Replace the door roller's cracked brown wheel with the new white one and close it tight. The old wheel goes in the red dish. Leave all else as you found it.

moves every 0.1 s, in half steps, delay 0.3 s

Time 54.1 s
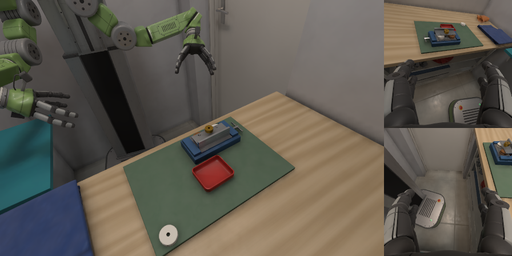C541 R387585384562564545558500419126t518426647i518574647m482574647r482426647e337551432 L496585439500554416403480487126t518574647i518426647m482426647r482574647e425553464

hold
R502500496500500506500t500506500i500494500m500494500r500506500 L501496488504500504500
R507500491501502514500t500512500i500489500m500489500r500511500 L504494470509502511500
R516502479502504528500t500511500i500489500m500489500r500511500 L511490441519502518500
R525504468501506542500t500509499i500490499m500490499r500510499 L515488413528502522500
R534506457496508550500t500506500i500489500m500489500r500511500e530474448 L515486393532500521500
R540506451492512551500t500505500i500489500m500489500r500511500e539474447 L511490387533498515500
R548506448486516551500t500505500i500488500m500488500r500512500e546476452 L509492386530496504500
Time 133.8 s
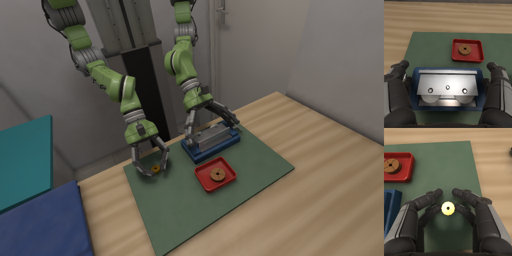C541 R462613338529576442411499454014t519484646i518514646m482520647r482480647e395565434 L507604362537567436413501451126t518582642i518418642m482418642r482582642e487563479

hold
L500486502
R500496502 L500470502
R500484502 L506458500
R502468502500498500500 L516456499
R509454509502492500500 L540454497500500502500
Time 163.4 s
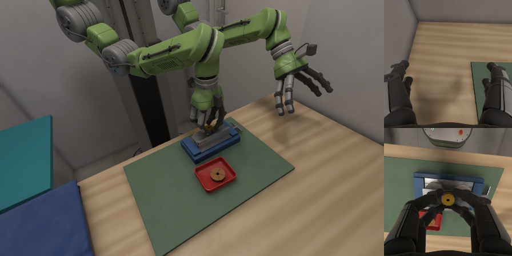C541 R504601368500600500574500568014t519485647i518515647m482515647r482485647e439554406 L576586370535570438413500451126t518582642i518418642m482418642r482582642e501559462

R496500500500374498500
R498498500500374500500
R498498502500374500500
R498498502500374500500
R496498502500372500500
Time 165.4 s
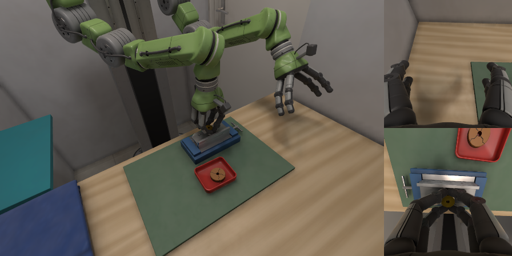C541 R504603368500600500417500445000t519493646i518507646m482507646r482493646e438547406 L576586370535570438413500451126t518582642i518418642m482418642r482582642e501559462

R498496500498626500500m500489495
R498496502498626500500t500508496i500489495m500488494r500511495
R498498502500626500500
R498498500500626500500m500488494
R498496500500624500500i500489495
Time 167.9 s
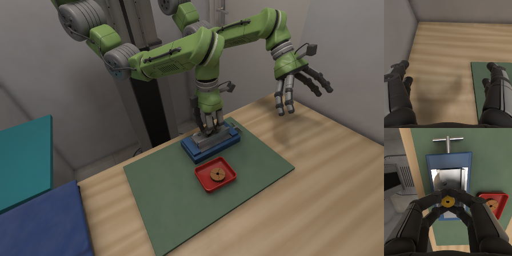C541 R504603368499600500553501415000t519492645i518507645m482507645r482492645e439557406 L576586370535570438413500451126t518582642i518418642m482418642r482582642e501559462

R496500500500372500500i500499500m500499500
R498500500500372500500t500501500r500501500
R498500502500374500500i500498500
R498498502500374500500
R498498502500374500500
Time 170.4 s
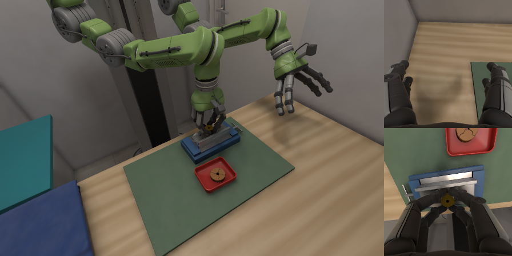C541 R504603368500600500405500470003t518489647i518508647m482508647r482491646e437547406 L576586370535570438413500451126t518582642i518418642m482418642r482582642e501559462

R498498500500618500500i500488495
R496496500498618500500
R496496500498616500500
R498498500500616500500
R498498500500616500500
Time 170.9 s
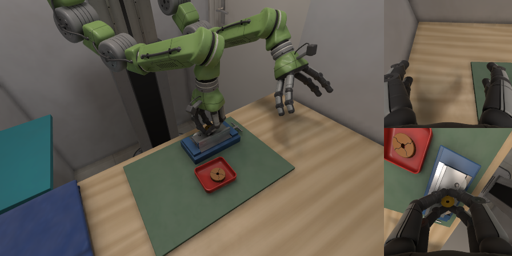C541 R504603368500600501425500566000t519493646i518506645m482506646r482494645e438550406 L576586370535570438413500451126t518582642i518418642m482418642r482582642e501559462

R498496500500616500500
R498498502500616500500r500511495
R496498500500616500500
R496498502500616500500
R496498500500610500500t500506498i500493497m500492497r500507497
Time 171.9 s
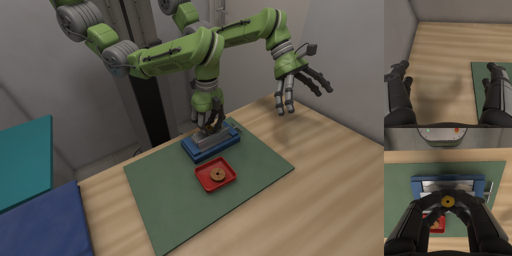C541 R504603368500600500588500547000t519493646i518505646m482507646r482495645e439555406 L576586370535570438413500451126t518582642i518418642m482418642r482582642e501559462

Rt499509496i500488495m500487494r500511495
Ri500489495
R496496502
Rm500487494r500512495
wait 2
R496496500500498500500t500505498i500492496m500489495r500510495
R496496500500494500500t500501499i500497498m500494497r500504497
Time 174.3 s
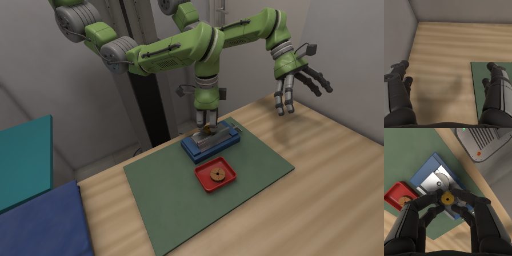C541 R504601368500600500510500600014t518484647i518514646m482514646r482485646e439552406 L576586370535570438413500451126t518582642i518418642m482418642r482582642e501559462

R498498500500540500500t500504500i500502500m500496500r500505500
R498498500500580500500t500505500m500495500r500506500
R498498500500600500500t500505500m500495500r500500499
R498500502498604500500t500502499i500496499m500496498r500502499
R496500502498602500500t500507497i500489497m500490496r500508497
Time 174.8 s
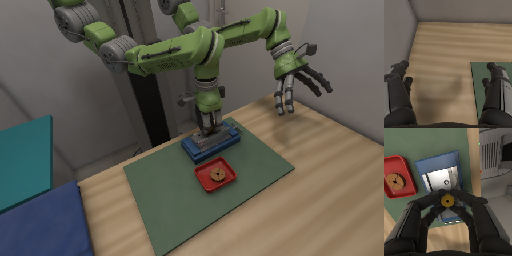C541 R504602368500600500475500597006t518489647i518511647m482509647r482490647e438552406 L576586370535570438413500451126t518582642i518418642m482418642r482582642e501559462

R496498502500602500500t500509496i500485495m500487494r500512496
R496498502500604500500t500508496i500490496m500489495r500509496
R496498500500598500500t499506497i500493497r500508497
R496498500500564500500t499507497i500492496m500488494r500509496
Rt499508497i500490496m500486494r500510496
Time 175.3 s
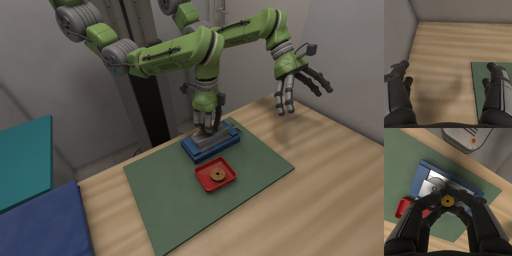C541 R504603368500600500559500581000t519493647i518507645m482507647r482495646e438554406 L576586370535570438413500451126t518582642i518418642m482418642r482582642e501559462

Rt500509496i500489495m500484493r500511495
hold
Rm500484493r500510495
R498498502500498500500t499505497i500494497m500489495r500506497
R498498502500494500500t499501499i500499499m500496497r500499499
Rt499492500i500509501m500507499r500489501
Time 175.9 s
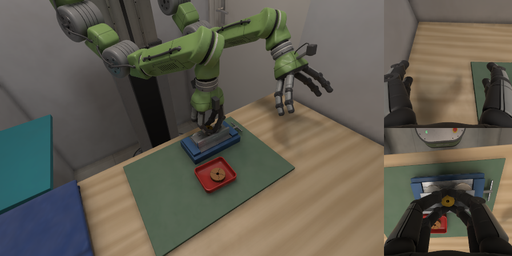C541 R504603368500600500589500546000t519493646i518505645m482508647r482497645e439555406 L576586370535570438413500451126t518582642i518418642m482418642r482582642e501559462

Rt500488500i500513501m500510499r500485501
Rt500488501i500515502r500483502
Rt500491501i500509501m500506501r500485502
Rt500499500i500502500r500496500
R496496500500494498500t500503500i500497500m500498501r500504500
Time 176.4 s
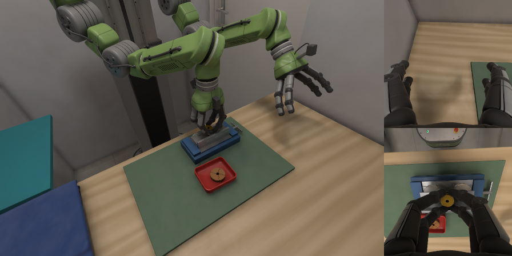C541 R504603368499600500588501548009t519487646i518512646m482512646r482491645e439555406 L576586370535570438413500451126t518582642i518418642m482418642r482582642e501559462

R498490500500462498500t500503499i500496499m500497499r500505499
R498486500500428500500t500506498i500491497m500491497r500509497
R498488502500406500500t500503500i500498500m500499500r500503500
R498494502500398500500t500502499i500497499m500496499r500503499
R498498502500394500500t500504499i500494498m500493498r500507498
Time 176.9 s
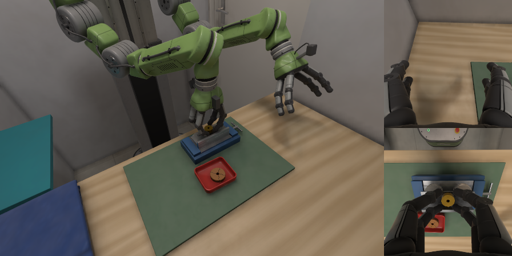C541 R504602368500600500583500556019t519482646i518517646m482516647r482482647e438555406 L576586370535570438413500451126t518582642i518418642m482418642r482582642e501559462

R498500500500394500500t500500501i500500501m500500501r500500501
R496508500500396500500t500502502i500499502m500498502r500501502
R496512502500404500500t500502501i500500502m500499502r500501502
R498508502500440500500t500505500i500497500m500496500r500504500
R498502502500486500500t500505500i500495500m500494500r500505500
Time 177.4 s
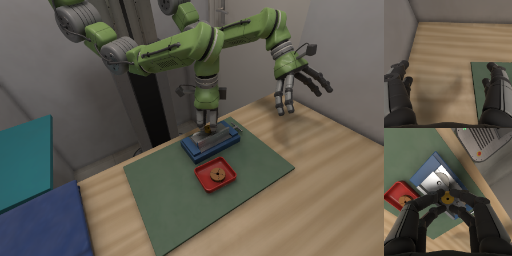C541 R504601368500600500509500600007t519487645i518510644m482509645r482489645e438552406 L576586370535570438413500451126t518582642i518418642m482418642r482582642e501559462

R498500500500540500500t500505500r500505500
R498500500500578500500t500505500i500501500r500502500
R498500500498598500500t500503498i500497498m500495497r500503498
R498500502498604500500t500508496i500491496m500488494r500509496
R498498502500604500500t500509496i500488496m500485493r500511495
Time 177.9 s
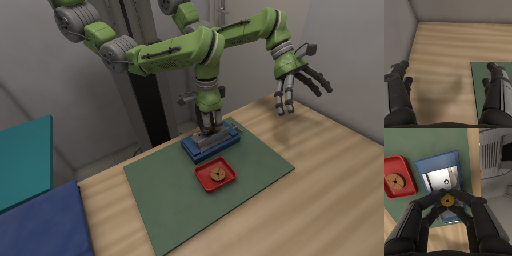C541 R504602368499600500475499597002t519491647i518509647m482507648r482492647e438552406 L576586370535570438413500451126t518582642i518418642m482418642r482582642e501559462

R498496500500604498500i500489496m500485493r500511495
R496496500500604498500t499510496i500489496m500483493r500512495
R496498502500598500500i500490495r500511495
R496498502500564500500m500483492
R498496502500526500500t499509496i500493496r500508496
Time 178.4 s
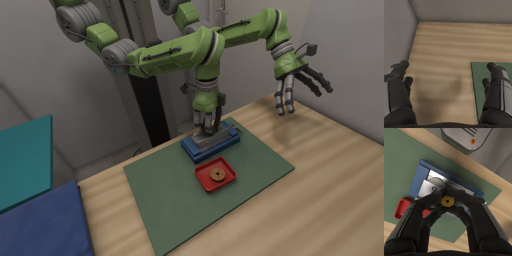C541 R504603368500600500559500580000t519492647i518504645m482507647r482496645e438555406 L576586370535570438413500451126t518582642i518418642m482418642r482582642e501559462

R496496502500506500500
Rm500483492
Rt500510495i500494497m500483492
R498498502500496500500t500506496i500498498m500488494r500503498
R498498502500494500500t500502498i500503501m500495497r500497501
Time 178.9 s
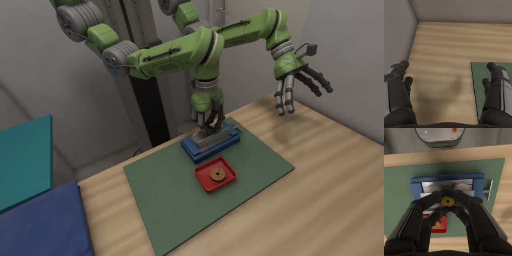C541 R504603368500600500589500545000t519493647i518500644m482507648r482500644e438556406 L576586370535570438413500451126t518582642i518418642m482418642r482582642e501559462

Rt500494500i500513503m500506499r500487503
Rt499488500i500519503m500512499r500481502
R496496502500500500500t499487500i500522503m500514499r500479502
Rt500493500i500522503m500510500r500478503
Rt500499500i500509501m500503500r500490501
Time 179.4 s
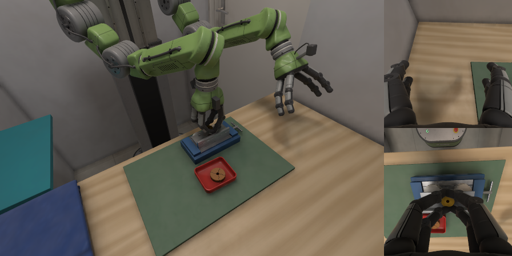C541 R504603368500600500588500548000t519492646i518501644m482507647r482498644e439555406 L576586370535570438413500451126t518582642i518418642m482418642r482582642e501559462

R498498500500494500500t500502500i500497500m500498500r500502500
R498492500500464500500t500504500i500495500m500496500r500504500
R498486500500428498500i500495500m500496500r500504500
R498488502500406500500i500495500r500504500
R498494500500398500500r500504500
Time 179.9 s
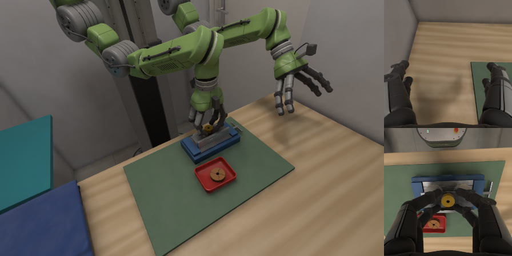C541 R504602368500600500587500549025t518482646i518523647m482519646r482477646e439555406 L576586370535570438413500451126t518582642i518418642m482418642r482582642e501559462

R498498500500394500500t500503499i500495498m500496499r500504499
R498500500500394500500t500506498i500491496m500491497r500508497
R498506502500394500500t500504500i500496500m500496500r500503500
R498512502500402500500t500502501m500498501r500502501
R496510502500440500500t500501502i500500502m500499502r500501502
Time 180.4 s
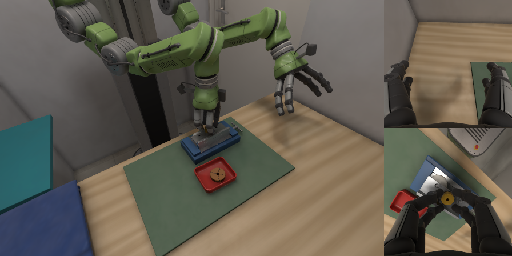C541 R504601368500600500527500596014t518485646i518515646m482515646r482484646e438553406 L576586370535570438413500451126t518582642i518418642m482418642r482582642e501559462

R498504502500486500500t500498501i500497501m500497501r500503501
R498500502500540498500i500496500m500496500r500504500
R498498500500580498500i500495500m500501500r500505500
R498498500500600500500i500495500m500501500r500505500
R498498500500604500500r500505500
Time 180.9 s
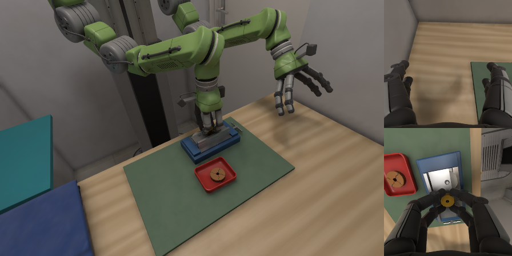C541 R504603368499600500466500594005t518489647i518510647m482509647r482488647e438552406 L576586370535570438413500451126t518582642i518418642m482418642r482582642e501559462

R496498502500604500500t500504499i500496498m500494498r500503498
R496498500500604500500t500508497i500493496m500488495r500507496
R498498500500604500500t500509496i500492495m500485494r500508495
R498496502500598500500t500509496i500493496m500484493r500507496
R496494502500564500500t500508497
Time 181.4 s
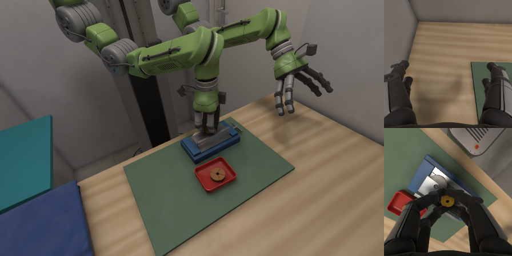C541 R504603368500600500544500590000t518488647i518502646m482510647r482496646e438554406 L576586370535570438413500451126t518582642i518418642m482418642r482582642e501559462

Rr500505498
R496494502500506500500
Ri500497498m500483493
Rt500510496m500482492
R498496502500500500500t500510496i500498499m500483493r500503499
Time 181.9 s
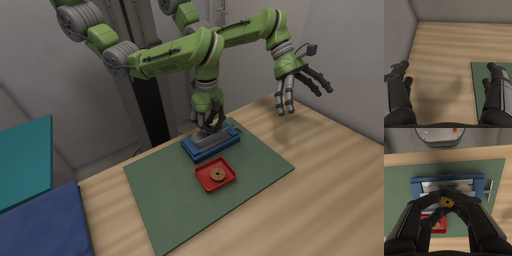C541 R504603368500600500589500546000t519488647i518497642m482510647r482502643e438556406 L576586370535570438413500451126t518582642i518418642m482418642r482582642e501559462

R498496502500496500500t500506497i500504501m500490495r500496501
R498496502500494500500t500501499i500513503m500499498r500488503
Rt500493500i500521504m500507499r500481504
Ri500524505r500478505
R496494502i500528506r500474506
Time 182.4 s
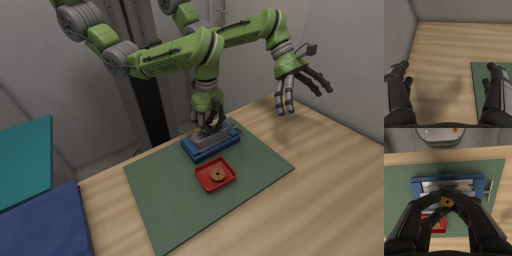C541 R504603368500600500588500547000t519488647i518497642m482511648r482501643e439556406 L576586370535570438413500451126t518582642i518418642m482418642r482582642e501559462

Ri500532507r500470507
Ri500535508m500504501r500466508
Ri500538508m500505501r500462508
Ri500541508r500459508
Ri500509501m500502500r500488501
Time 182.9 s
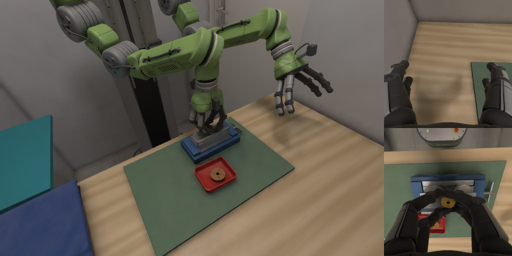C541 R504603368500600500587500549002t519482647i518500640m482515646r482500640e438556406 L576586370535570438413500451126t518582642i518418642m482418642r482582642e501559462

Ri500489499m500499500r500510499
R498500500i500482498r500517498
Ri500487499r500514499
hold
Ri500497500
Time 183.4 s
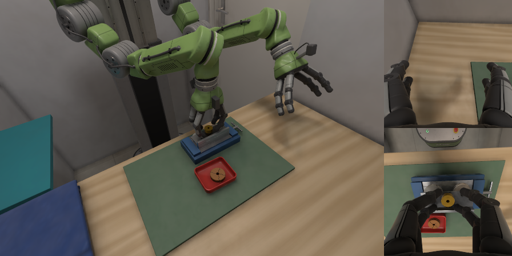C541 R504602368500600500588500548030t519482647i518528648m482519647r482472648e439556406 L576586370535570438413500451126t518582642i518418642m482418642r482582642e501559462

R498490502
R498476502
R496458502t500496500i500504500m500504500r500495500
R490448501t500490500i500510500m500510500r500490500
R478446500500494500500t500485500i500515500m500515500r500485500
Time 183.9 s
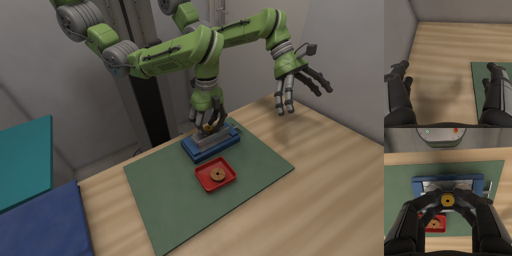C541 R504601368500600500588500548020t519482647i518518647m482518647r482482647e439555406 L576586370535570438413500451126t518582642i518418642m482418642r482582642e501559462

R462452503500482500500t500484500i500516500m500516500r500484500
R444458503500468500500
R425460506500458500500
R413462507500454502500m500503500
R413464507500456502500
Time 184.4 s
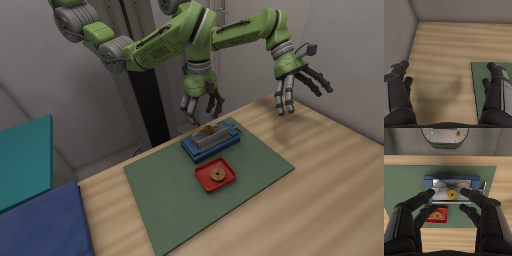C541 R499589368500600500584500555053t519465647i518534647m482534647r482466647e437552406 L576586370535570438413500451126t518582642i518418642m482418642r482582642e501559462

R427470504502464502500
R448478504502474502500
R468488503500482502500
R484496501
Re489454507
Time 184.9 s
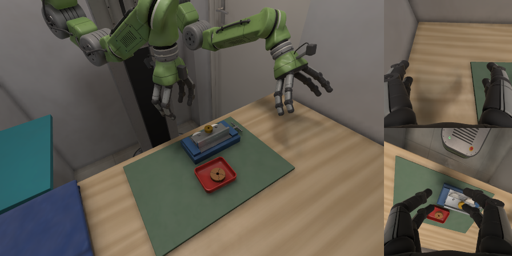C541 R480580369501600500559500581059t519462647i518537647m482538647r482462647e423547412 L576586370535570438413500451126t518582642i518418642m482418642r482582642e501559462

hold
hold
hold
hold
hold
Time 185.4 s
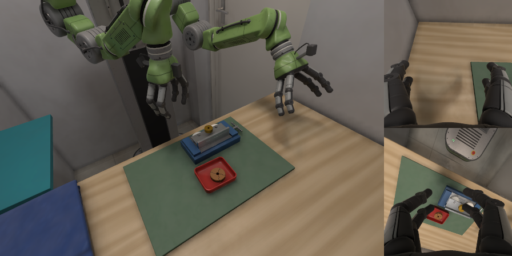C541 R477580369500600500555500584059t519462647i518537647m482538647r482462647e420545413 L576586370535570438413500451126t518582642i518418642m482418642r482582642e501559462

R498500502
hold
R498500502
Re492458505
hold
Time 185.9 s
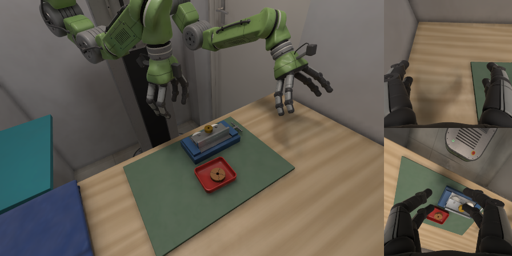C541 R477580370500600500555500584059t519462647i518537647m482538647r482462647e420545413 L576586370535570438413500451126t518582642i518418642m482418642r482582642e501559462

hold
hold
hold
hold
hold
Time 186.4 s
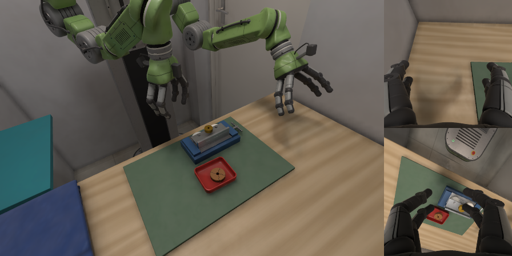C541 R477580370500600500555500584059t519462647i518537647m482538647r482462647e420545413 L576586370535570438413500451126t518582642i518418642m482418642r482582642e501559462

done
